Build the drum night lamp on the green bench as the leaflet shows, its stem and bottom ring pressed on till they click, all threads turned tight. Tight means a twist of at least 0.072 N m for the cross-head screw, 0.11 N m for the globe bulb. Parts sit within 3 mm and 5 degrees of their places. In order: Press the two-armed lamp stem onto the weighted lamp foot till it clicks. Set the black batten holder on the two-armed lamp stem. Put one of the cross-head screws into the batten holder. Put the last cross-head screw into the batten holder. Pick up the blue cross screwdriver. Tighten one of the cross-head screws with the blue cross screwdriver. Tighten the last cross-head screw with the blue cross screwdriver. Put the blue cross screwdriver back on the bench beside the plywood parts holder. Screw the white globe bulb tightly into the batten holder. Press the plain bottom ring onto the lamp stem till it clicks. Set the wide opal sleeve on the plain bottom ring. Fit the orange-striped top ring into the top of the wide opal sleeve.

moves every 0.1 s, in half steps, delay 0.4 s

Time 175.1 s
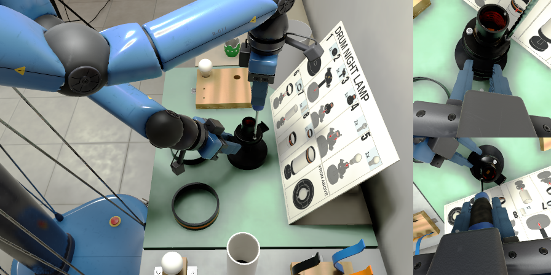C552 R521632378498600501520499598029e452573339 L508672378561571536550500414028e410604399

R500512500500618500500
R500512500500618500500
R500512500501616498500
R500512500501616498500
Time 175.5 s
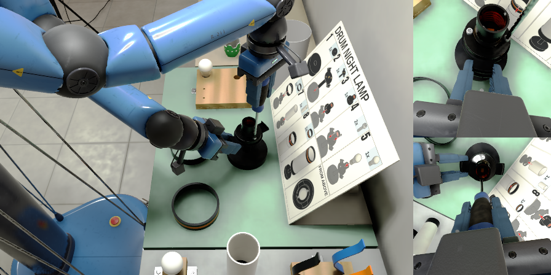C552 R522633378499600502578499563029e452573339 L508672378561571536550500414028e410604399

R500512500501618498500
R500512500501618498500
R502512501501616498500
R502512501501618498500
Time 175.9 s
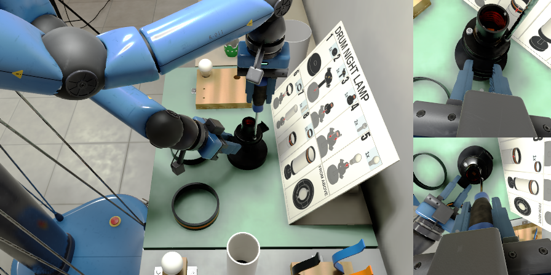C552 R521633378501600501598500479029e451574339 L508672378561571536550500414028e410604399

R501512498501618498500
R501512498501618498500
R501512498499618497500
R501512498499616497500
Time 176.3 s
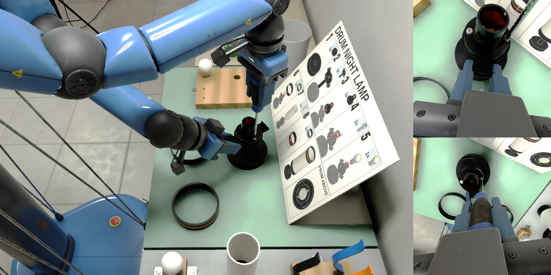C552 R522633378501600500546499411029e451574339 L508672378561571536550500414028e410604399

R501512498499616497500
R501512498499618497500
R501512498499618497500
R501512498499616497500
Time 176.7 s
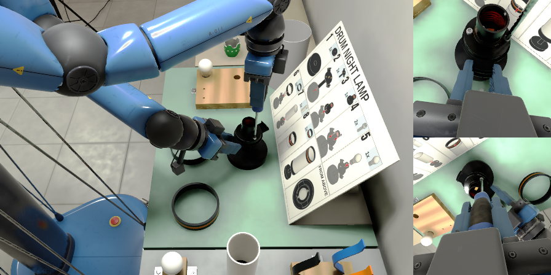C552 R521633378501600498459499409029e451573340 L508672378561571536550500414028e410604399

R501512498499616497500
R499510497499610497500
R499500497499568497500
R501488498498516499500
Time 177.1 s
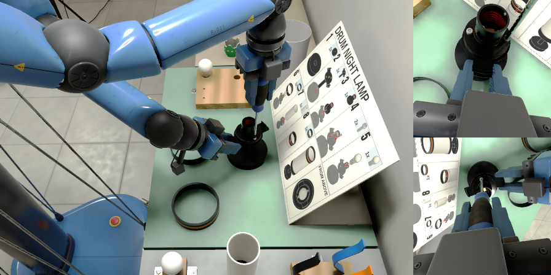C552 R521633378499600498404499474029e452572340 L508672378561571536550500414028e410604399

R501486498498456499500
R500490500498408499500
R498498499500388500500
R500498500500386500500
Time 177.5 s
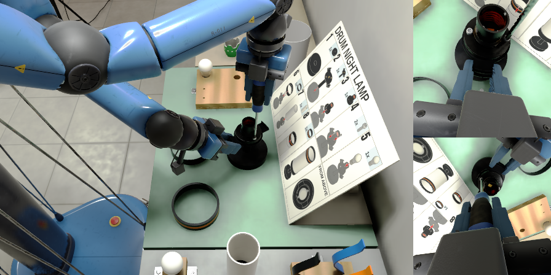C552 R521633378499600499406499535029e452573340 L508672378561571536550500414028e410604399

R500498500499386502500
R502498501499384502500
R502498501500384500500
R500498500500384500500
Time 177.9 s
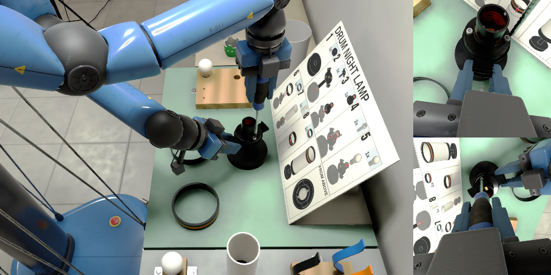C552 R521631378501600498405500468029e451573340 L508672378561571536550500414028e410604399

R500500500500384500500
R500500500499384502500
R499498502499384502500
R499498502500384500500
